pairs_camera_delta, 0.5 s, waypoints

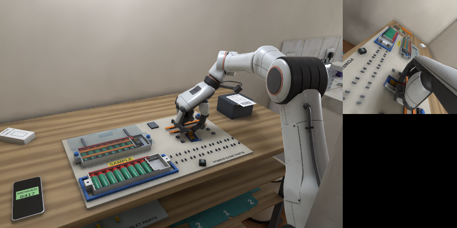R 71 70 1032, -5 89 45, -94 11 -32, 0, tips 25 52 154, 26 81 156, 9 64 89, -15 61 79, -31 60 72. Base. Camera 1360, 4 -89 -45

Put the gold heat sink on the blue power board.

position x=+1 y=+1 z=+1 rotation rx=+0.1 ry=+0.1 rz=-0.1 grip=+5 thumb thumb_x=+0 thumb_y=-3 thumb_z=+0 index index_x=+0 index_y=+3 index_z=+0 middle middle_x=+0 middle_y=+0 middle_z=+0 ring ring_x=+0 ring_y=+0 ring_z=+0 little little_x=+1 little_y=+0 little_z=+0 | base forward=+0 left=+0 turn_left=+0.0
